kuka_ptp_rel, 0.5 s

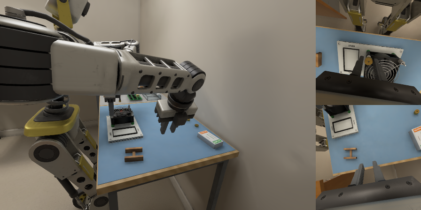R joints 93 84 -101 106 -68 75 -74, 370 -342 153, -1 41 -91, 100 2 -1, 26. L joints 96 0 -110 127 -97 71 -57, 198 -27 98, 0 0 -100, 8 100 0, 28. Torso joints 430. Base. Camera 190 -723 399, 32 88 -36, 94 -33 5

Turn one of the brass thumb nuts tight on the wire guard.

R: PTP_REL {A1 -0.17, A2 -0.02, A3 -0.12, A4 -0.04, A5 -0.06, A6 -0.26, A7 -0.12}
L: PTP_REL {A1 -3.08, A2 1.00, A3 1.52, A4 -0.12, A5 -1.56, A6 3.11, A7 57.11}
SET_torso({t1 1.6})
